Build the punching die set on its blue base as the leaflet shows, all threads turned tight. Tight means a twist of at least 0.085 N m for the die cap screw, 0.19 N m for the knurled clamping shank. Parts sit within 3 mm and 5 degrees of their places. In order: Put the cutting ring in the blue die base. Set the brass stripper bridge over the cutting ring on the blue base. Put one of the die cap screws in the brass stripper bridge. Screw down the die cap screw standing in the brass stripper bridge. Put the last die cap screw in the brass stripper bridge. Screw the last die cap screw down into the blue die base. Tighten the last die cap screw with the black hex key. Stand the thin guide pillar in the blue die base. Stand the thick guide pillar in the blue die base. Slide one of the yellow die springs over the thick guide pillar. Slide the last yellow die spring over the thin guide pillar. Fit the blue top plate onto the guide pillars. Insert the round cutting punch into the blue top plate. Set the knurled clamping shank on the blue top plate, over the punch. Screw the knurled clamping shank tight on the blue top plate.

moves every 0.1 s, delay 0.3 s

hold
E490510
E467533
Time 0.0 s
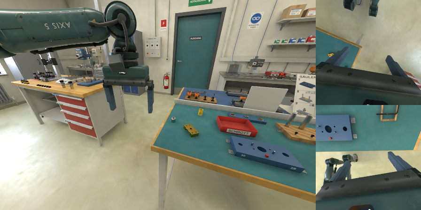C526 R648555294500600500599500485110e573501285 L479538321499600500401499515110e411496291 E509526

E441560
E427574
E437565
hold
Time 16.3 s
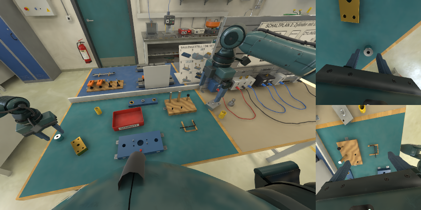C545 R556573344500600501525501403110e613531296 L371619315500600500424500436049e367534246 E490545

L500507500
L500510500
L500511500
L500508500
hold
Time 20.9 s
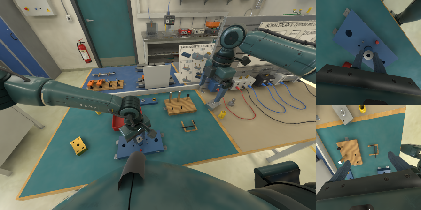C545 R556573344500600501525501403110e613531296 L478614307500600500424500436029e409530294 E490545

L500503499
hold
L500500500
hold
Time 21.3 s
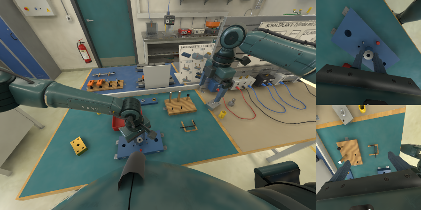C545 R556573344500600501525501403110e613531296 L478616307500600500424500436029e409531295 E490545

L500501500
L500505500
L500510500
L500510500
L500507500
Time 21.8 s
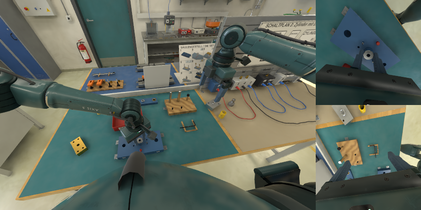C545 R556573344500600501525501403110e613531296 L478617307500600500423500436029e410532295 E490545

hold
hold
hold
L500500500500500501510
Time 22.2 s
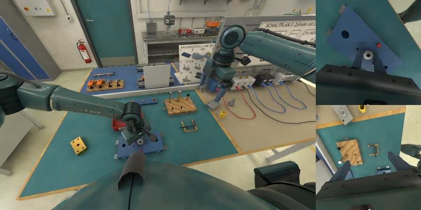C545 R556573344500600501525501403110e613531296 L478621307500600500423500436029e410534295 E490545

L500500500500500501508
hold
hold
hold
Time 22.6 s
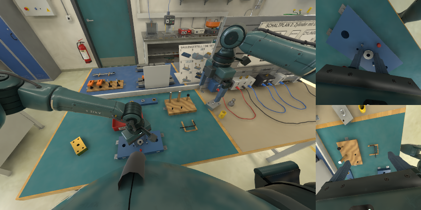C545 R556573344500600501525501403110e613531296 L478621307499600500423500436039e410534295 E490545

hold
L489488500500493500540
L477478499500485500540
L460481499500475499540
L448493498500467499540
L443501498500463500540e455497466
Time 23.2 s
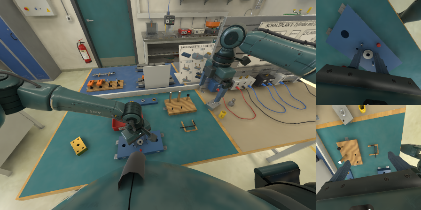C545 R556573344500600500525501403110e613531296 L476619307499600500426499433041e409533294 E490545

L443503498500463501535e459498464
L442504498500463500500e461500460
L441504498500462500500e463501457
L441504498499462500500e470504458
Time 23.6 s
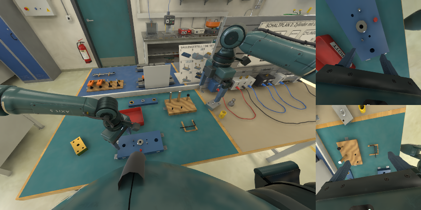C545 R556573344500600500525501403110e613531296 L457615307500600500461500408077e391529283 E490545

L442504499499462500500e474505458
L442504499500462500500e477504457
L443503499500463501500e483503463
L448506498500467501500e487504468
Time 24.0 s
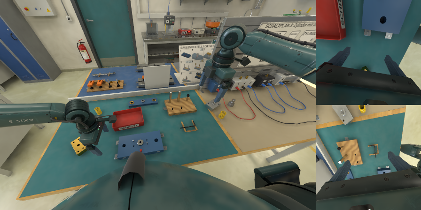C545 R556573344500600501525501403110e613531296 L432617306500600500515500401103e376530266 E490545

L457508499500473500500
L475507499500484500500
hold
hold
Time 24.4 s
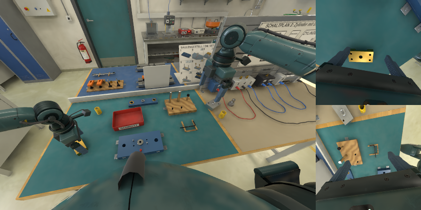C545 R556573344500600501525501403110e613531296 L409618305500600500563500423103e369532249 E490545

hold
hold
hold
L500505501
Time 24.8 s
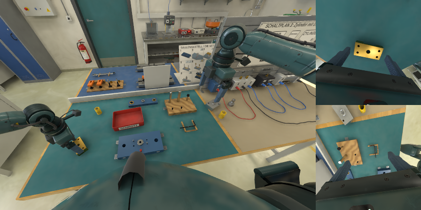C545 R556573344500600501525501403110e613531296 L402620305500600500574500432103e367533246 E490545

L500510502
L500516501
L500517500
L500512500
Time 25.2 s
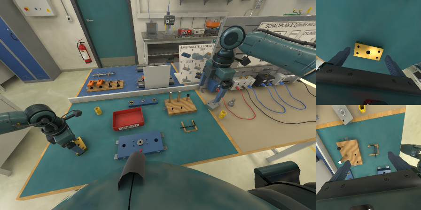C545 R556573344500600501525501403110e613531296 L402621305500600500573500432103e367533246 E490545

hold
hold
L500500500500500500460
L500500500500500500460
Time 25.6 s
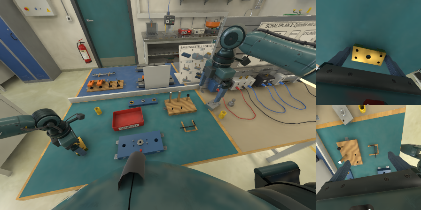C545 R556573344500600501525501403110e613531296 L402627305500600500573500432103e368535249 E490545

L500500500500500500460
L500500500500501500460
L500500500500500500490
L500500500500500500490
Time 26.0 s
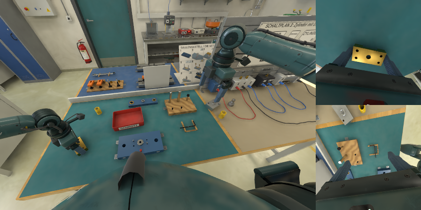C545 R556573344500600501525501403110e613531296 L402627305500600500573500432086e368535249 E490545

L500500500500500500490
hold
hold
hold
hold
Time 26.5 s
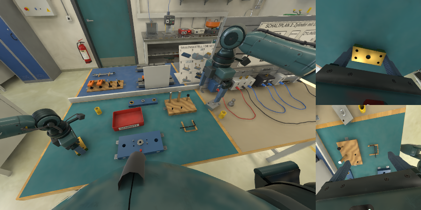C545 R556573344500600501525501403110e613531296 L402627305500600500573500432086e368535249 E490545

L507489500500497500500
L516479500500494500500
L533476502500489500500
L547481502500485500500e510491525
L553485501500482500500e515491533
L553486501500481500500
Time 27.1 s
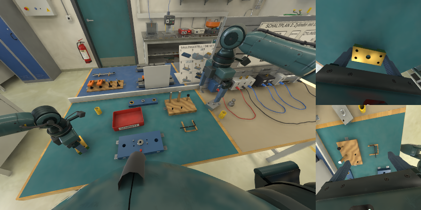C545 R556573344500600501525501403110e613531296 L407622305500600500577500436086e368534249 E490545

L553487501500481500500
L553488501500481499500
L553488501500482499500
L553488501500481500500e531495537
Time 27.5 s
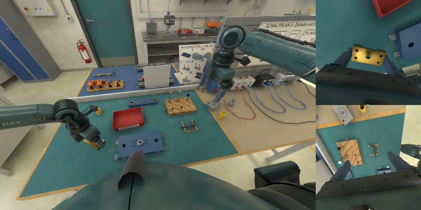C545 R556573344500600501525501403110e613531296 L429616306499600500591501458086e374531261 E490545

L553490501500481500500e536495537
L554493501500481500500e538498535
L553496502500481499500e540501532
L552499501500482499500e541502529
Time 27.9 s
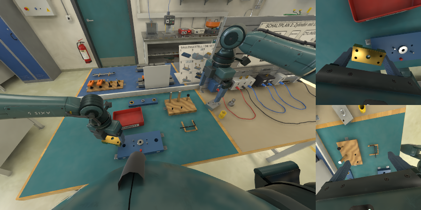C545 R556573344500600501525501403110e613531296 L451611306499600500599501484086e385530276 E490545

L541504501500485499500
L527509500500490500500
L513507501500495500500
hold
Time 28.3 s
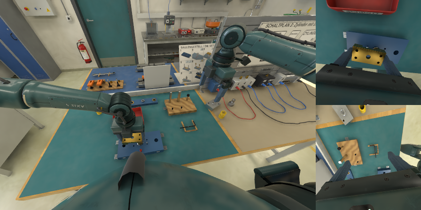C545 R556573344500600501525501403110e613531296 L473611307500600500599500510086e402530290 E490545

hold
hold
hold
L499500500
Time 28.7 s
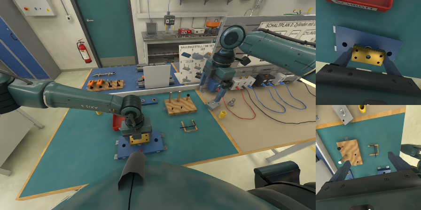C545 R556573344500600501525501403110e613531296 L478613307500600500599500517086e409532294 E490545

L499501501
L499503501
L499503501
L500504500
L500504500
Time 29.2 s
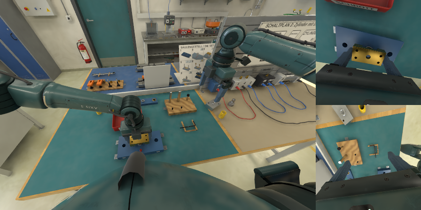C545 R556573344500600501525501403110e613531296 L478614307500600500599500517086e408533294 E490545

hold
L500500500
hold
hold
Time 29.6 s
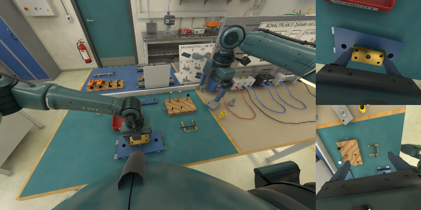C545 R556573344500600501525501403110e613531296 L478616307500600500599500517086e409534294 E490545

L500504500
L500508500
L500508500
L500504500
hold
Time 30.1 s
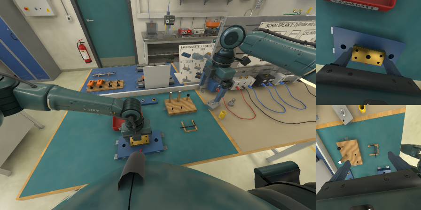C545 R556573344500600501525501403110e613531296 L478618307500600500599500517086e409535294 E490545

hold
L500501500500500499510
L500501500500500499509
hold
hold
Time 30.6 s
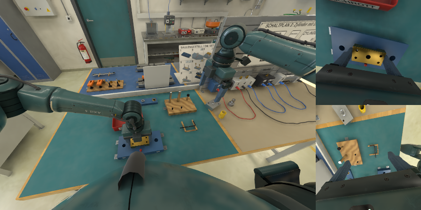C545 R556573344500600501525501403110e613531296 L478620307500600500599501517086e409536295 E490545

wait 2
R486517508500486500460 L499484500
R472534516500471500460 L496470500
R464544520500464499460 L481471500
R465543520500464499460 L464482499
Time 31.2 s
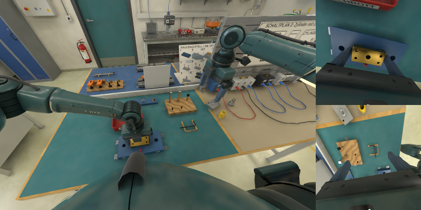C545 R556573344500600501525501403110e613531296 L478620307500600500599500517095e409536295 E490545

R465542519500464500460 L453487499e461488473
R465541520501464500460 L449489500e459489468
R465542520501464500460 L448489500e460492464
R466542519501465500466 L449490499e466495464
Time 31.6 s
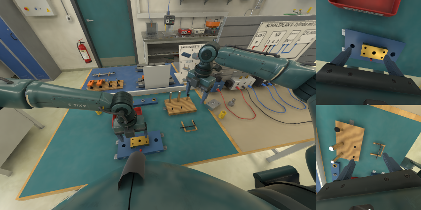C545 R543589351500600500566500425077e602537305 L470609307500600500599500517095e400530290 E490545

R469541517500468500500 L448490499500500501500
R475535515501474500500 L449490500
R486522509501485500500 L449490500
R495508504 L449490500
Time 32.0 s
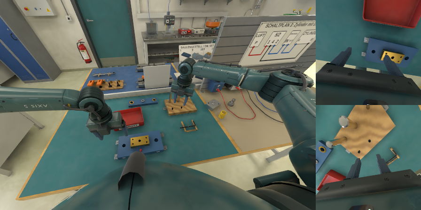C545 R529607359500600500595500468041e588544314 L449605307501600500599499517095e384527275 E490545

L449490499
L448489500
L449490500e488501466
L449490500e491502470
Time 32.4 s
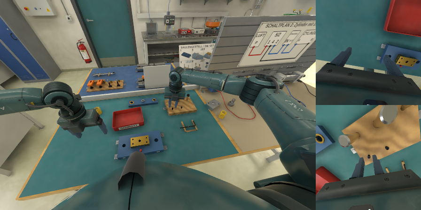C545 R522616363500600500600500491025e580549317 L427601307500600500599500517095e373527258 E490545

L448489500e492503470
Re500496501 L451490500e494503476
L469494500
L489498500
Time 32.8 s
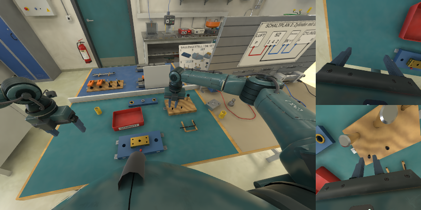C545 R522616364500600500600500491025e580549317 L405596307500600500599500517095e367528243 E490545

hold
hold
R501503499500499500500
R501507498
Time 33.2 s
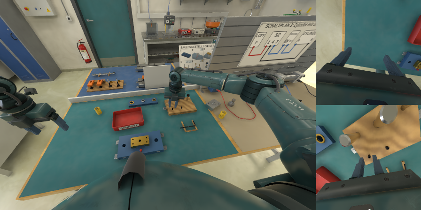C545 R522616364500600500600500491025e580548317 L392593307500600500599500517095e366529237 E490545

R502511498
R501511499
hold
R500502500
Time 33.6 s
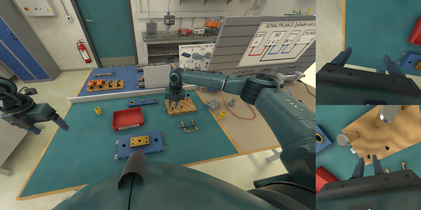C545 R522618363500600500600500492025e580549317 L392593307500600500599500517095e366529237 E490545

hold
R500500500500500500475
hold
hold
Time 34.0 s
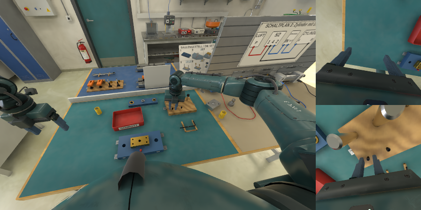C545 R523621363500600500600500492025e580550317 L392594307500600500599500517095e366529237 E490545

hold
hold
hold
hold
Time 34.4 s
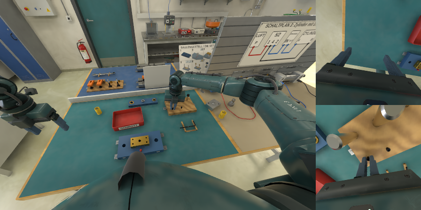C545 R523621363500600500600500492009e580550317 L392594307500600500599500517095e366529237 E490545

hold
R500490500
R499480499500499500500
R496474495500494500500
R491477488500488500500
R484483478500478500500
R478491469499469500500
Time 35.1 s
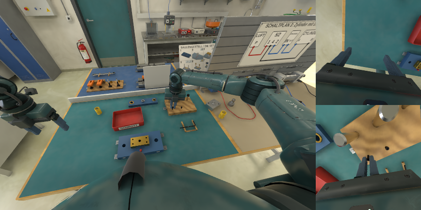C545 R522617363500600500600500492009e580548317 L392593307500600500599500517095e366529237 E490545

R475495465500465500500e494495503
R475496465500464500500
R475495465500464500500
R474495465499465500500
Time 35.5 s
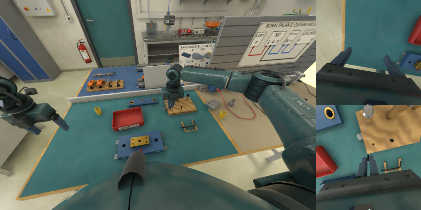C545 R516609354500600500597500522009e581546317 L392593307500600500599500517095e366529237 E490545

R474495465500465499500
R475496465500465499500
R475496465500465500500e482495505
R475495465499465500500
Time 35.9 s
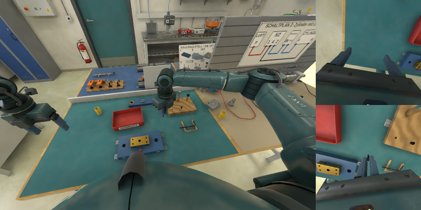C545 R505607339500600500573500568009e577544318 L392593307500600500599500517095e366529237 E490545

R475496465500464500500
R475498466500465500500
R478503470500470500500
R484506477499477500500
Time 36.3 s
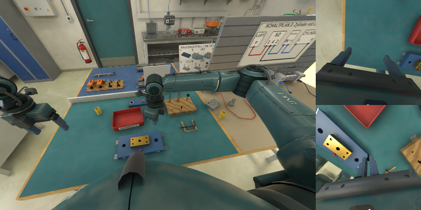C545 R495605324500600500529500596009e569543320 L392593307500600500599500517095e366529237 E490545

R491505488499487500500
R497502496
R500501500
hold
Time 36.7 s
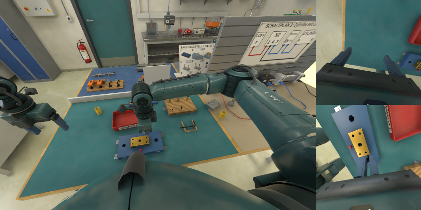C545 R486606312500600500486500599009e560544321 L392593307500600500599500517095e366529237 E490545

hold
R501502500
R502504500501500501500
R502505500
R502506500
